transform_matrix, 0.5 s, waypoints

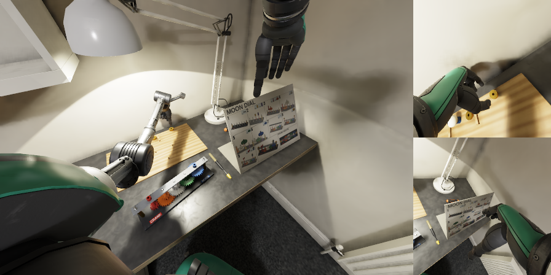R 489 85 424, 0 0 -100, 100 0 0, 96, tips 15 -12 123, 21 106 124, 4 106 125, -13 107 122, -28 104 102. L 605 582 82, -2 -2 -100, -51 -86 2, 24, tips 15 -19 124, 16 -73 125, 6 -43 74, -10 -40 66, -21 -39 60. Base. Camera 132 41 560, 63 38 -68, 47 -88 -6
right matrix: 0.000 1.000 -0.003 0.489 1.000 0.000 -0.002 0.085 -0.002 -0.003 -1.000 0.424; gripper: 0.096; thumb: 0.015 -0.012 0.123; index: 0.021 0.106 0.124; middle: 0.004 0.106 0.125; ring: -0.013 0.107 0.122; little: -0.028 0.104 0.102
left matrix: 0.860 -0.510 -0.021 0.605 -0.510 -0.860 -0.015 0.582 -0.010 0.024 -1.000 0.082; gripper: 0.024; thumb: 0.015 -0.019 0.124; index: 0.016 -0.073 0.125; middle: 0.006 -0.043 0.074; ring: -0.010 -0.040 0.066; little: -0.021 -0.039 0.060
base: 0.000 0.000 0.000

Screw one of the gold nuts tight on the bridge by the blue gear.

right matrix: 0.000 1.000 -0.002 0.489 1.000 0.000 -0.001 0.085 -0.001 -0.002 -1.000 0.424
left matrix: 0.854 -0.521 -0.010 0.607 -0.521 -0.854 -0.008 0.583 -0.004 0.012 -1.000 0.039; thumb: 0.015 -0.021 0.124; index: 0.015 -0.072 0.125; little: -0.022 -0.039 0.060
